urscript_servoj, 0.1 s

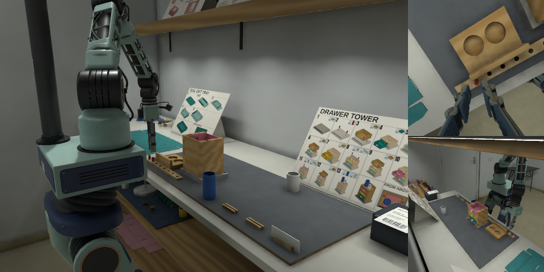R joints -66 44 -18 100 19 39 53, 341 405 87, 1 0 -100, -26 -97 0, 24. Torso joints 404. Base. Camera -213 -849 466, 53 81 -24, 83 -55 -1
servoj([-1.1603, 0.7663, -0.3201, 1.7404, 0.3363, 0.6858, 0.9256])
rq_move(211)
set_torso([0.404])
set_base([0.000, 0.000, 0.0000])

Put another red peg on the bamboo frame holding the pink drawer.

servoj([-1.1576, 0.7730, -0.3167, 1.7400, 0.3382, 0.6792, 0.9229])
set_base([0.000, 0.000, 0.0001])
